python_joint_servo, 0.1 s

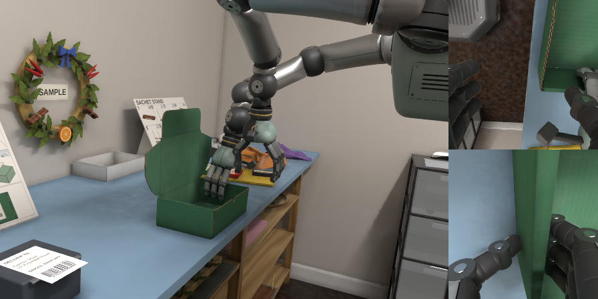R joints 80 28 -109 85 -51 -6 52, 574 -99 37, 13 21 -97, -7 98 21, 3, tips 0 -9 142, 23 13 145, 0 12 146, -23 11 145. L joints 98 5 -113 101 -61 3 6, 441 -57 139, 0 -10 -100, 100 0 0, 91, tips 0 55 145, 23 -54 147, 0 -54 147, -23 -54 147. Torso joints 829. Base. Camera 115 974 391, 38 -91 -18, -91 -40 8
right.servo_j([1.400, 0.491, -1.907, 1.488, -0.891, -0.106, 0.910])
right.gripper.move(0.003)
right.move_thumb(0.000, -0.009, 0.142)
right.move_index(0.023, 0.013, 0.145)
right.move_middle(0.000, 0.012, 0.146)
right.move_ring(-0.023, 0.011, 0.145)
left.servo_j([1.709, 0.080, -1.973, 1.759, -1.064, 0.048, 0.102])
left.gripper.move(0.091)
left.move_thumb(0.000, 0.055, 0.145)
left.move_index(0.023, -0.054, 0.147)
left.move_middle(0.000, -0.054, 0.147)
left.move_ring(-0.023, -0.054, 0.147)
torso.move(0.829)
base.move(0.000, 0.000, 0.000)

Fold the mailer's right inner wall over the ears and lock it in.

right.servo_j([1.399, 0.490, -1.908, 1.487, -0.891, -0.109, 0.910])
right.gripper.move(0.000)
right.move_thumb(0.000, 0.010, 0.132)
right.move_index(0.023, 0.003, 0.142)
right.move_middle(0.000, 0.002, 0.142)
right.move_ring(-0.023, -0.001, 0.140)
left.servo_j([1.706, 0.066, -1.968, 1.748, -1.067, 0.047, 0.110])
left.gripper.move(0.092)
left.move_index(0.023, -0.054, 0.146)
